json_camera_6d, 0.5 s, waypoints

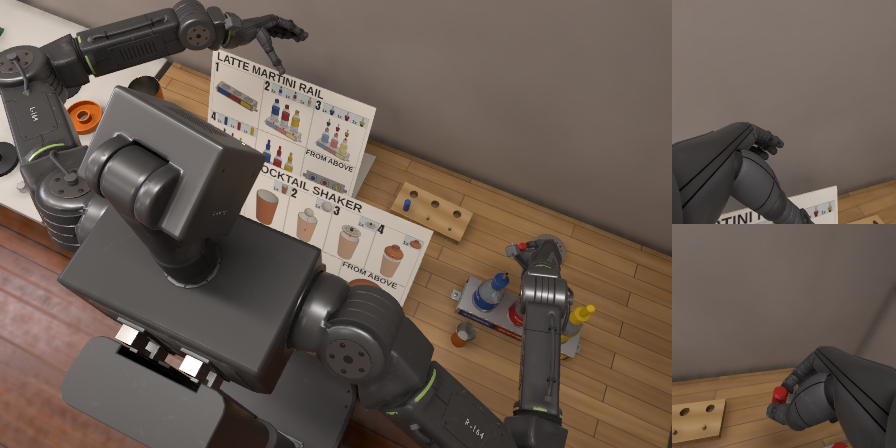R 366 50 1061, -28 -7 96, 86 -46 21, 3, tips 14 29 105, 13 52 106, 6 37 54, -9 35 48, -18 35 44. L -88 -345 1078, 70 55 45, -41 83 -38, 81, tips 13 10 103, 18 -89 104, 3 -90 105, -11 -90 102, -23 -88 86. Base. Camera 1243, 0 -42 -91
{"right": {"position": [0.366, 0.050, 1.061], "rotation": [-0.429, -0.883, -0.189, 0.860, -0.463, 0.213], "gripper": 0.003, "thumb": [0.014, 0.029, 0.105], "index": [0.013, 0.052, 0.106], "middle": [0.006, 0.037, 0.054], "ring": [-0.009, 0.035, 0.048], "little": [-0.018, 0.035, 0.044]}, "left": {"position": [-0.088, -0.345, 1.078], "rotation": [0.581, -0.084, -0.810, -0.409, 0.830, -0.380], "gripper": 0.081, "thumb": [0.013, 0.010, 0.103], "index": [0.018, -0.089, 0.104], "middle": [0.003, -0.090, 0.105], "ring": [-0.011, -0.090, 0.102], "little": [-0.023, -0.088, 0.086]}, "base": [0.000, 0.000, 0.000]}

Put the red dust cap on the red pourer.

{"right": {"position": [0.418, 0.112, 1.003], "rotation": [-0.422, -0.887, -0.187, 0.865, -0.456, 0.211], "gripper": 0.000, "thumb": [0.015, 0.037, 0.103], "index": [0.014, 0.043, 0.104], "middle": [0.006, 0.037, 0.054], "ring": [-0.009, 0.035, 0.048], "little": [-0.018, 0.035, 0.044]}, "left": {"position": [-0.088, -0.345, 1.078], "rotation": [0.581, -0.085, -0.809, -0.408, 0.830, -0.380], "gripper": 0.081, "thumb": [0.013, 0.010, 0.103], "index": [0.018, -0.089, 0.104], "middle": [0.003, -0.090, 0.106], "ring": [-0.011, -0.090, 0.102], "little": [-0.024, -0.088, 0.086]}, "base": [0.000, 0.000, 0.000]}
